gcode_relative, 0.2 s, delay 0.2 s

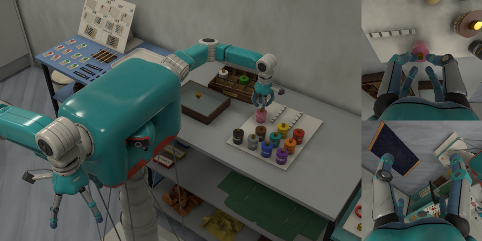R 309 -459 1306, 0 0 -100, 0 100 0, 126, tips 0 -73 123, 72 0 123, 0 72 123, -72 0 123. L 265 593 908, 1 0 -100, 65 -76 1, 27, tips 0 20 123, 20 0 123, 0 -20 123, -20 0 123. Base. Camera 916 -810 2109, -48 59 -65, 80 60 -3

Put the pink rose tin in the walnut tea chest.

T2 G91 G1 X-0.1 Y2.1 Z-9.2 A0.3 B0.4 C0.0 S27.7
